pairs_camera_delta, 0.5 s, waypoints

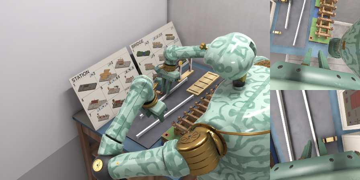R 162 3 1648, -11 90 42, -76 -35 55, 22. L 94 107 1214, 34 55 76, 70 40 -60, 22. Base. Camera 1037, -5 -81 -59

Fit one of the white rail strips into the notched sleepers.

R: position x=+3 y=+23 z=+16 rotation rx=+0.1 ry=+0.1 rz=+0.1 | L: position x=+0 y=+0 z=+0 | base forward=+0 left=+0 turn_left=+0.0
